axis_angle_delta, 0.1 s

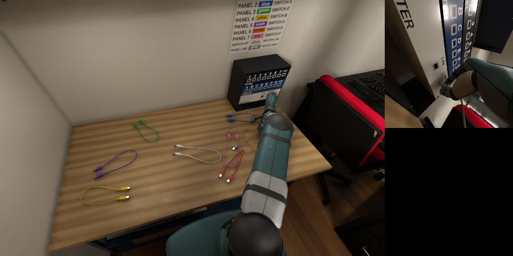R 699 -515 890, 62 -71 -32, 40 -6 91, 2, tips 17 34 125, 16 58 126, 7 45 63. Base. Head -15 49. Camera 12 154 1562, 64 -17 -75, -26 -97 0

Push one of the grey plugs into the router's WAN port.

position: 0.1 -0.1 -0.1; rotation: 0.10 -0.99 -0.04 0.1; gripper: 0.0; thumb: 0.0 1.4 -0.5; index: 0.3 -1.6 -0.6; middle: 0.0 0.0 0.1
base: 0.0 0.0 0.0
